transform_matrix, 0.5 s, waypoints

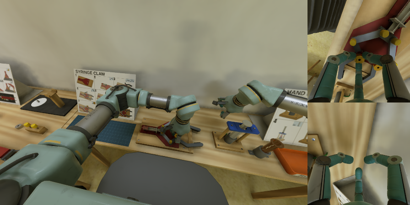R 572 -324 120, 44 -8 -89, 80 -42 43, 29, tips 0 -22 133, 19 11 132, -19 11 133. L 388 -62 62, 0 0 -100, 50 87 0, 19, tips 0 18 145, 13 -8 145, -16 -9 145. Base. Camera 107 12 580, 70 12 -71, 17 -98 0
right matrix: 0.408 0.799 0.442 0.572 0.905 -0.417 -0.081 -0.324 0.119 0.433 -0.893 0.120; gripper: 0.029; thumb: 0.000 -0.022 0.133; index: 0.019 0.011 0.132; middle: -0.019 0.011 0.133
left matrix: -0.868 0.496 0.000 0.388 0.496 0.868 0.002 -0.062 0.001 0.002 -1.000 0.062; gripper: 0.019; thumb: 0.000 0.018 0.145; index: 0.013 -0.008 0.145; middle: -0.016 -0.009 0.145
base: 0.000 0.000 0.000

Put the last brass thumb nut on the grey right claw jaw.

right matrix: 0.408 0.799 0.442 0.572 0.905 -0.416 -0.082 -0.324 0.118 0.434 -0.893 0.120; thumb: 0.000 -0.023 0.132; middle: -0.019 0.011 0.132
left matrix: -0.692 0.721 0.001 0.389 0.721 0.692 0.002 -0.061 0.000 0.002 -1.000 0.058; gripper: 0.004; thumb: 0.000 0.007 0.140; index: -0.003 -0.001 0.135; middle: 0.002 0.000 0.135
